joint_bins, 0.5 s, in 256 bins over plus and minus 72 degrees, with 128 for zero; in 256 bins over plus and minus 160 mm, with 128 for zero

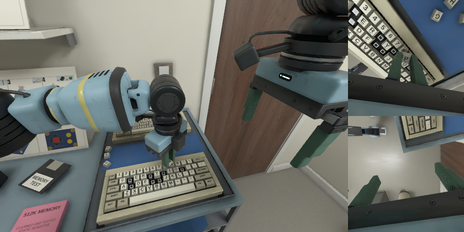R joints 154 42 -94 112 -55 100 -31, 389 -175 231, -1 0 -100, 97 22 -1, 110. L joints 124 16 -89 98 98 -93 -47, 459 16 66, 0 0 -100, 78 -62 0, 17. Torso joints 412. Camera 199 0 401, 82 0 -57, 0 -100 0

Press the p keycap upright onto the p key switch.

128 128 128 128 128 128 128 254 127 117 129 123 126 128 73 23 127
